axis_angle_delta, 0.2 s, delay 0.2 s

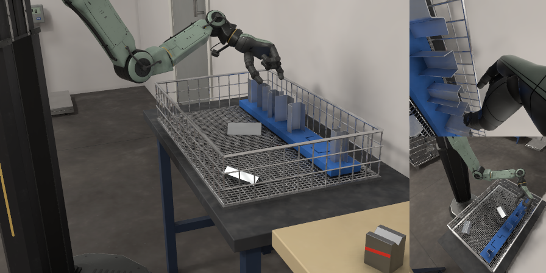R 611 364 177, 43 -57 -70, 81 58 2, 41, tips 20 15 149, 20 98 150, 8 53 89, -13 49 80. Base. Camera 709 -1371 644, -17 92 -36, 98 17 -4

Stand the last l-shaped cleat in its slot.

position: -2.8 -3.3 0.5; rotation: 0.17 0.22 0.96 20.8; gripper: 4.5; thumb: 0.0 -0.2 0.0; index: 0.0 0.2 0.0; middle: 0.0 0.0 0.0; ring: 0.0 0.0 0.0
base: 0.0 0.0 0.0
